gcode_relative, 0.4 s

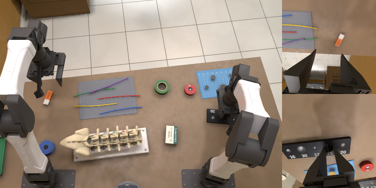R 293 -380 25, 2 -1 -100, 2 100 -1, 24. L 397 295 124, -1 -3 -100, 5 100 -3, 75. Camera -1 -44 1034, 36 0 -93, 0 -100 0

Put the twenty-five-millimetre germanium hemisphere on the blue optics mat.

T1 G91 G1 X20.1 Y-9.5 Z29.8 A-0.1 B0.2 C0.0 S22.7
